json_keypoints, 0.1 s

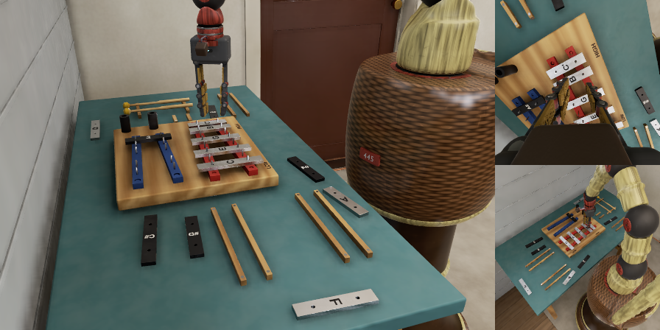R 430 -336 114, 1 0 -100, -77 64 0, 36. Base. Camera 908 618 488, -46 -76 -46, -85 52 -1
{"arm": {"points": [429.1, -335.7, 234.2, 451.7, -353.5, 114.3, 408.3, -317.5, 114.1]}, "base": [0.0, 0.0, 0.000]}

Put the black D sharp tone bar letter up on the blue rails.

{"arm": {"points": [390.6, -327.3, 227.7, 415.8, -338.4, 107.5, 364.7, -314.3, 107.9]}, "base": [0.1, 0.2, 0.000]}
